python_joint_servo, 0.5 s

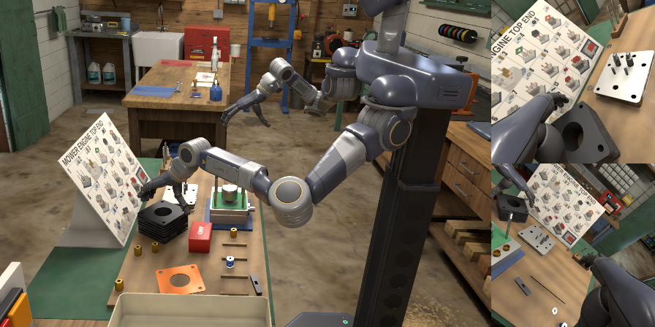R joints 82 63 -69 130 60 -91 29, 392 -272 225, 0 0 -100, 100 9 0, 96, tips 15 -33 110, 21 125 112, 4 127 111, -12 126 109, -29 118 91. L joints 26 62 -73 68 56 -57 2, 625 76 91, 0 1 -100, -82 57 0, 96, tips 15 26 115, 21 -120 116, 4 -121 117, -13 -121 113, -29 -117 92. Torso joints 642. Base. Camera 456 1158 722, -4 -91 -41, -100 2 6
right.servo_j([1.430, 1.091, -1.205, 2.273, 1.039, -1.583, 0.505])
right.gripper.move(0.096)
right.move_thumb(0.015, -0.033, 0.110)
right.move_index(0.021, 0.125, 0.112)
right.move_middle(0.004, 0.127, 0.111)
right.move_ring(-0.012, 0.126, 0.109)
right.move_little(-0.029, 0.118, 0.091)
left.servo_j([0.459, 1.086, -1.269, 1.193, 0.979, -0.998, 0.042])
left.gripper.move(0.096)
left.move_thumb(0.015, 0.026, 0.115)
left.move_index(0.021, -0.120, 0.116)
left.move_middle(0.004, -0.121, 0.117)
left.move_ring(-0.013, -0.121, 0.113)
left.move_little(-0.029, -0.117, 0.092)
torso.move(0.642)
base.move(0.000, 0.000, 0.000)

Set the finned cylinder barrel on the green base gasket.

right.servo_j([1.429, 1.094, -1.200, 2.273, 1.044, -1.586, 0.506])
right.move_thumb(0.015, -0.027, 0.114)
right.move_index(0.021, 0.120, 0.115)
right.move_middle(0.004, 0.121, 0.116)
right.move_ring(-0.012, 0.121, 0.112)
right.move_little(-0.029, 0.117, 0.092)
left.servo_j([0.456, 1.036, -1.279, 1.159, 0.950, -0.942, 0.028])
left.move_thumb(0.015, 0.021, 0.118)
left.move_index(0.021, -0.112, 0.121)
left.move_middle(0.004, -0.115, 0.121)
left.move_ring(-0.013, -0.116, 0.116)
left.move_little(-0.028, -0.114, 0.095)
